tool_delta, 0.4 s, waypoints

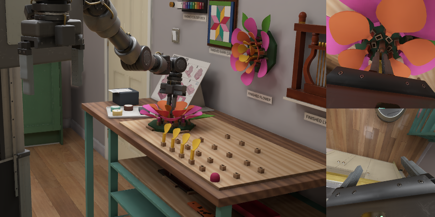R -206 172 907, 0 100 0, 59 0 81, 110. L 45 504 2072, -10 98 -20, 89 0 -46, 9. Base. Camera 1432, 1 23 97, 100 -2 0

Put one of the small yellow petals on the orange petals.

R500501500 L501500502500500500508
